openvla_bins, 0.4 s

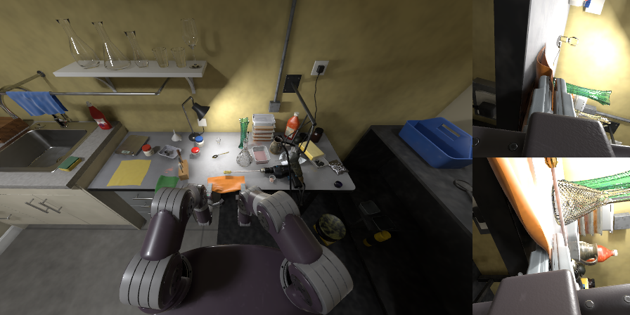R 43 180 986, 0 -62 79, 0 -79 -62, 7. L -163 179 986, 0 -62 78, 0 -78 -62, 7. Base. Head 0 48. Camera 1685, 0 -67 -74

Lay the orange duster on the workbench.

128 125 135 128 128 128 18 127 125 135 128 128 128 18 128 128 128 128 128
